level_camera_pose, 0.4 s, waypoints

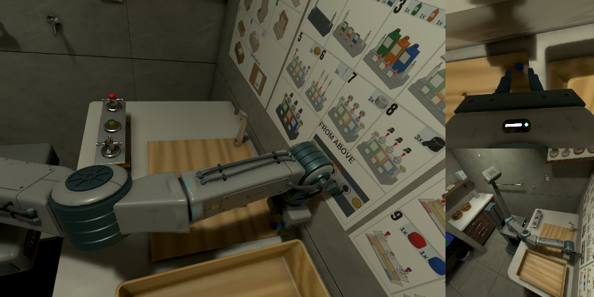R 244 499 270, 13 99 2, 20 -1 -98, 35. Base. Camera 1432, 13 70 70, 98 -19 0
R561625317513599502520499402035 B500500500

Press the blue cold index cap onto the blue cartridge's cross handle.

R562633318513599502520500402035
